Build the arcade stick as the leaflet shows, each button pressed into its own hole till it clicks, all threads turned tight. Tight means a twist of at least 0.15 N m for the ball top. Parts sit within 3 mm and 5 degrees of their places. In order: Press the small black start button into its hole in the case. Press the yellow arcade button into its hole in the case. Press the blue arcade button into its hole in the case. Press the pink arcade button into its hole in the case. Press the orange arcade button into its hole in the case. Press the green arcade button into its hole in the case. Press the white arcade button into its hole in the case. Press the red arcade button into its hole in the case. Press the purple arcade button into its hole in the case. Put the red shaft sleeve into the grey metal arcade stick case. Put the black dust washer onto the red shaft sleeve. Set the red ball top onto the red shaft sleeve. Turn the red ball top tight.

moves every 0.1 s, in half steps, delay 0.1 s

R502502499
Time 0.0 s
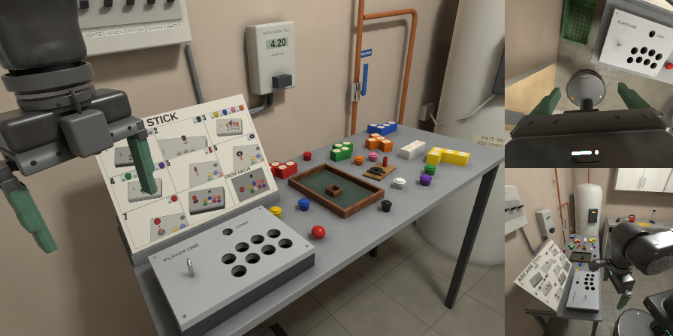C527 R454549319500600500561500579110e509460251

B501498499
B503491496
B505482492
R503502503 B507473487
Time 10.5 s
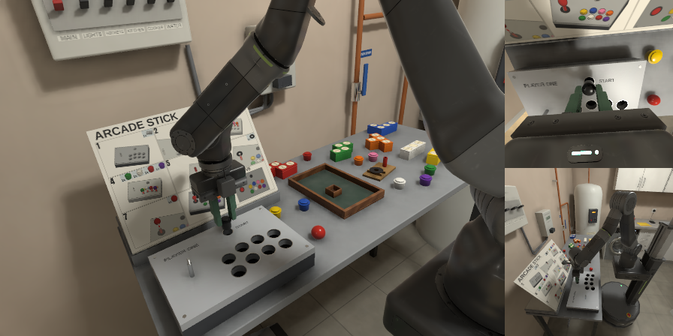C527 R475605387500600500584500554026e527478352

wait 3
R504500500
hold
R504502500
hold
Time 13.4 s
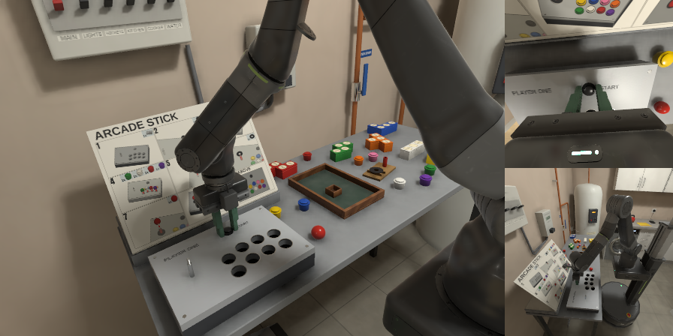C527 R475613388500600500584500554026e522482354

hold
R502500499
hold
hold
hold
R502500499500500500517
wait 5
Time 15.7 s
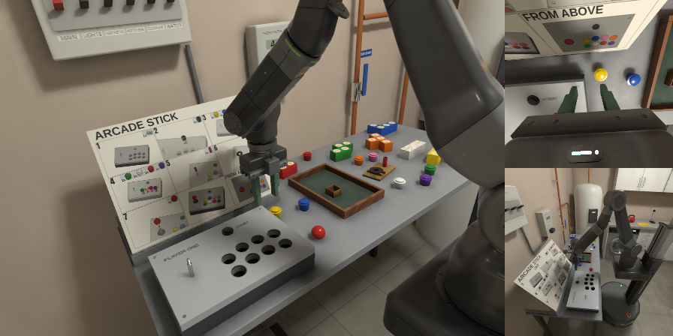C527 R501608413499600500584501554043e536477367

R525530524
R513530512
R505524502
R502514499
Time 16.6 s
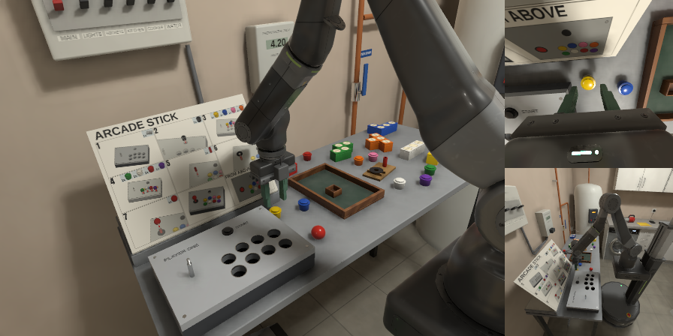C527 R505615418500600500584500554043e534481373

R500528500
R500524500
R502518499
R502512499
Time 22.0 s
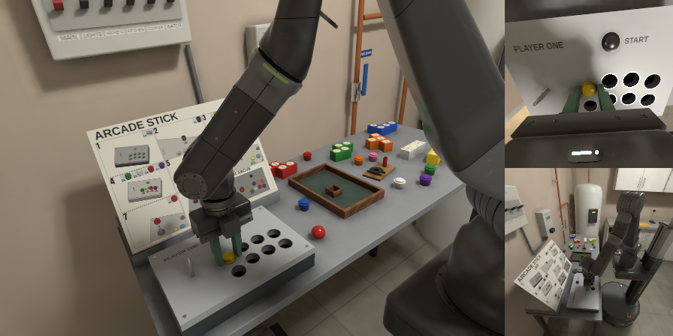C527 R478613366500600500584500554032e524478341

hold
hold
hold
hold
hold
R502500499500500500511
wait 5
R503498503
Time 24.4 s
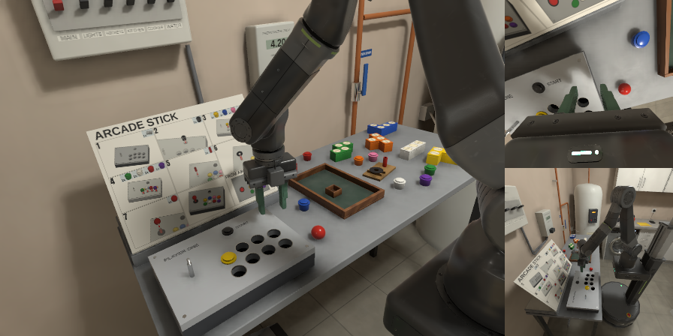C527 R504606399499600499596501529043e540473359

R562506574502520499500
R558508569502520499500
R550512560500520500500
R543516552500520500500
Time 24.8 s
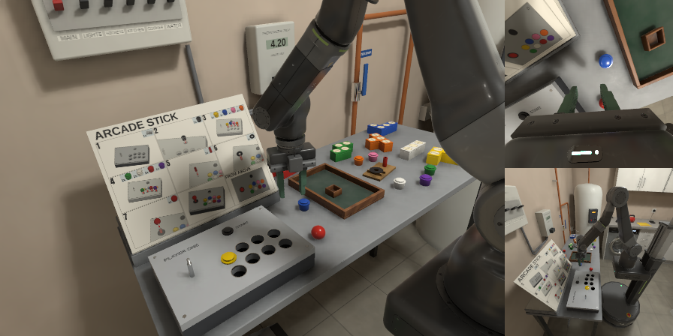C527 R518608415500600500599500514043e545474369

R535524540502518499500
R524528527502514499500
R512528513
R504522505
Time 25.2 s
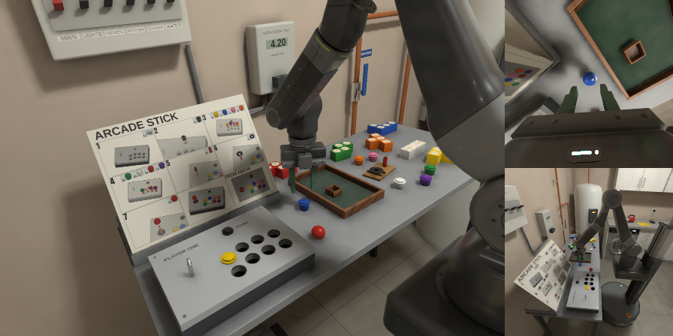C527 R525612424500600500600500500043e546477377

R502514499
R501504497
hold
hold
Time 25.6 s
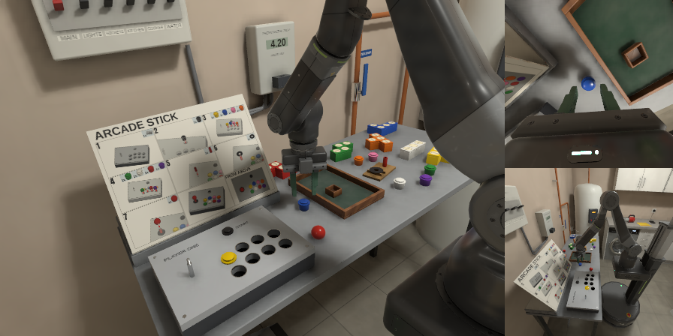C527 R526615425500600500600500500043e544479379

hold
hold
R499502498
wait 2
R502502499
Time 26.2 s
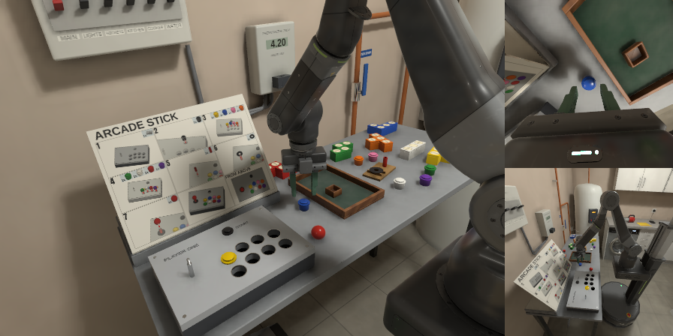C527 R525615425500600500600500500043e544479379

R499514498
R499524498
R501528497
R502524499
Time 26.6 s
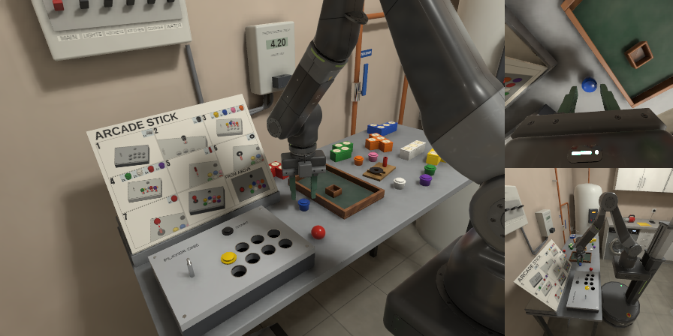C527 R525619425500600500600500500043e543480381

R502518499
R501512497
R501508497
hold
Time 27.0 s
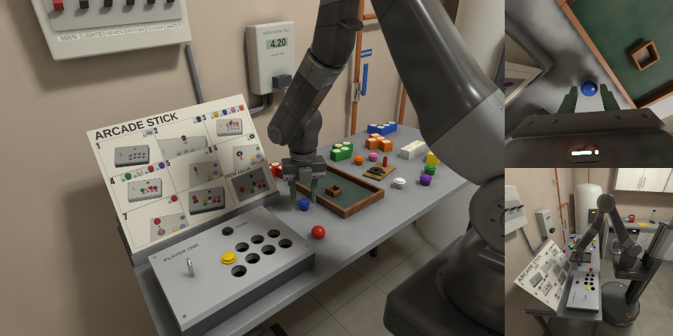C527 R525622424500600500600500500043e541483383

hold
hold
R502502499500500500460
R502502499500500500460
R500502500500500500460
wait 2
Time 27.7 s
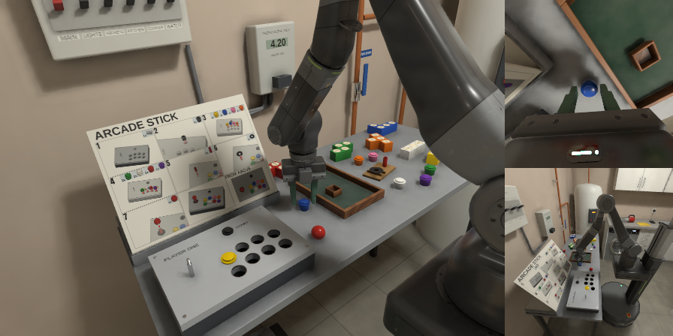C527 R525622425500600500600500500043e541483383

R501500497500500500490
R501488497500500500490
R502466499500500500490
R497442493
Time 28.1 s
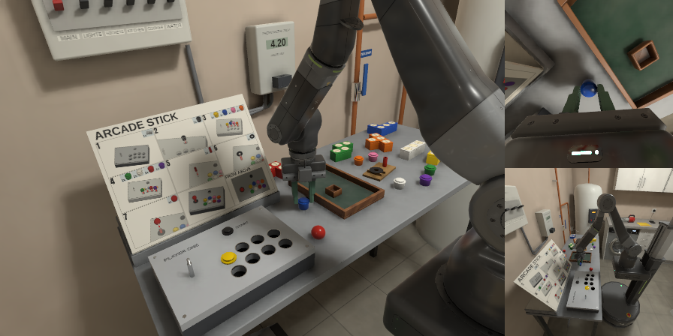C527 R525620425500600500600500500032e541482382

R488426481
R472428462
R452444440
R439466423
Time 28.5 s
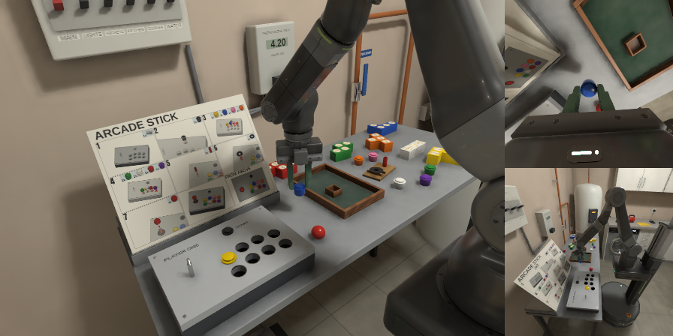C527 R521605419500600500600500500032e547474372

R433484415
R432494413
R432498411
R432498413
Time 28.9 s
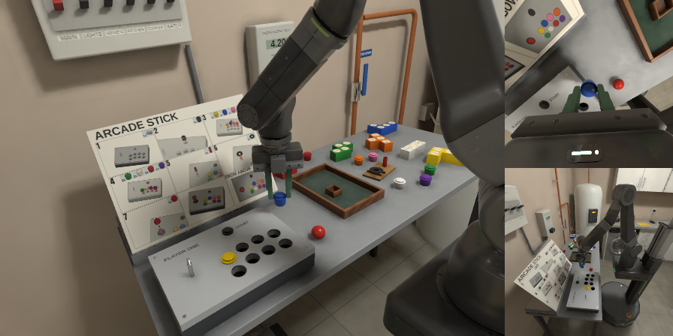C527 R506601400500600500600500500032e544470359

R435498419
R439500425
R447502433
R455506443
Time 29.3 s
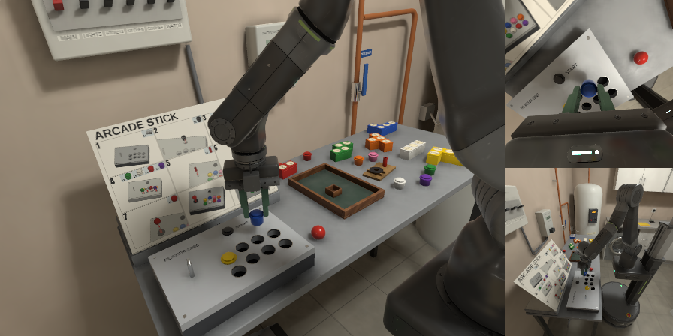C527 R493601385500600500600500500032e539471350

R464510454
R474514467
R488520481
R497518493
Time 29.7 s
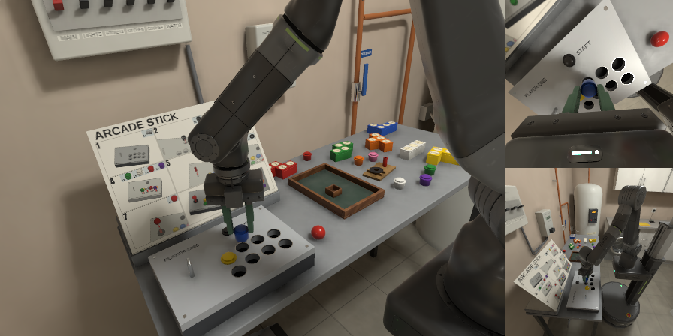C527 R484603374500600500600500500032e534472345

R501510497
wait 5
R503500501
hold
hold
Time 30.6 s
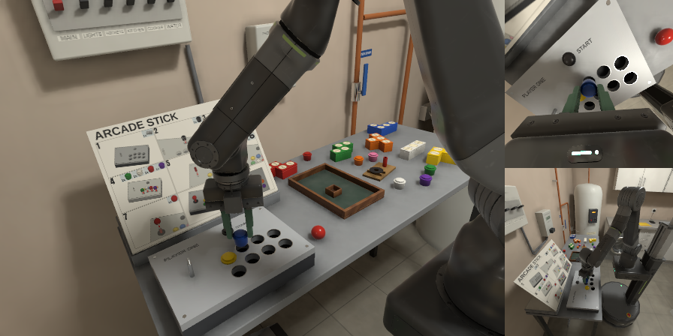C527 R484605374500600500600500500032e532473345

hold
R502510499
R504518498
R504522498
R503522501
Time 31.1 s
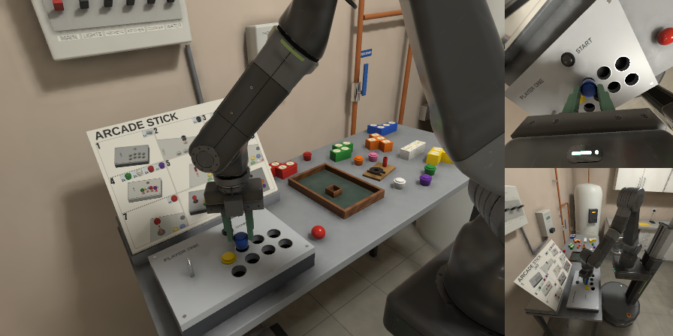C527 R484607374500600500600500500032e531474345

R503522501
R502524499
R502522499
R502518499
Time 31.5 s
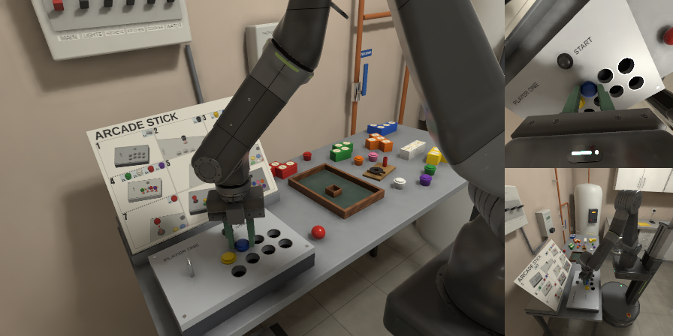C527 R484612374500600500600500500032e528476346

R502514499
hold
R502504499
R503496501
